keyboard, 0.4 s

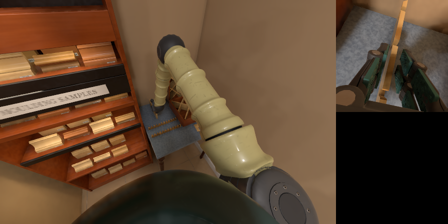R -137 778 791, -29 72 63, 91 0 41, 23. Base. Head -25 46. Camera 1688, 0 72 69, 100 0 0

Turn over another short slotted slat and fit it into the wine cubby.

> f14
